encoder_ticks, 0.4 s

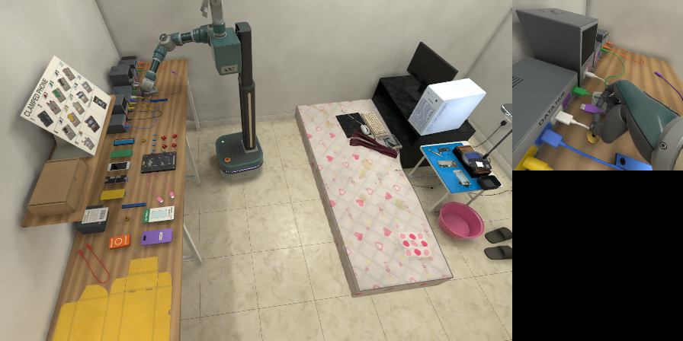R joints 81 20 -115 72 -130 92 -10, 652 -183 27, 45 -13 -88, -13 -99 8, 4, tips 18 33 107, 19 59 108, 6 45 63, -10 42 56, -22 42 51. Torso joints 702. Base. Camera 262 1647 1305, -15 -58 -80, -97 26 -1
2967,2277,745,2865,571,3090,1933,4,18,33,107,19,59,108,6,45,63,-10,42,56,-22,42,51,702,0,0,2048

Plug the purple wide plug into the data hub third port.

2964,2279,765,2834,592,3065,1918,0,20,49,98,21,45,100,6,45,62,-10,42,57,-22,42,51,702,0,0,2048
